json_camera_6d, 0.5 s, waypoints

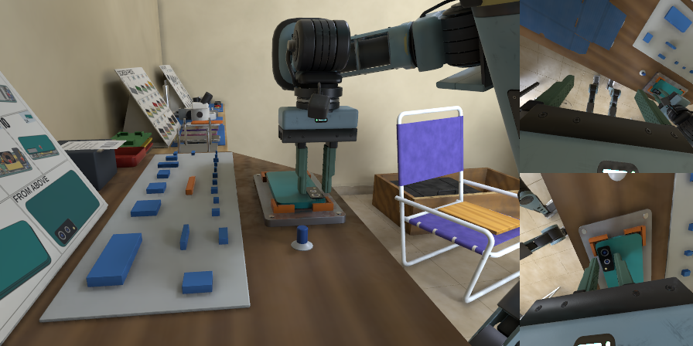R 86 18 579, 0 96 29, -100 3 -9, 28. L 92 -126 208, 1 96 30, -35 -27 90, 110. Base. Camera 226, -1 -96 -30
{"right": {"position": [0.086, 0.018, 0.579], "rotation": [0.094, 0.291, -0.952, -0.996, 0.031, -0.088], "gripper": 0.028}, "left": {"position": [0.092, -0.126, 0.208], "rotation": [-0.937, 0.110, -0.333, -0.351, -0.274, 0.895], "gripper": 0.110}, "base": [0.000, 0.000, 0.000]}

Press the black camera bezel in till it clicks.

{"right": {"position": [0.086, 0.016, 0.578], "rotation": [0.094, 0.291, -0.952, -0.996, 0.032, -0.088], "gripper": 0.006}, "left": {"position": [0.092, -0.126, 0.208], "rotation": [-0.936, 0.110, -0.333, -0.351, -0.274, 0.895], "gripper": 0.110}, "base": [0.000, 0.000, 0.000]}
